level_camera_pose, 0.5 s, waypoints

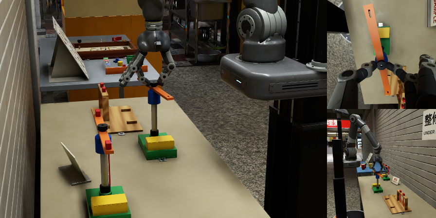R -36 471 1783, 0 100 0, -99 0 -13, 22, tips 0 -24 175, 30 108 170, 0 21 177, -30 106 171. Base. Camera 714, 0 31 95, 100 1 0
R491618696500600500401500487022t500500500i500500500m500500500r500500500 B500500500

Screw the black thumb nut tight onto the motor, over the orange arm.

R491618696500600500438500578007t500518492m500470486r500501500
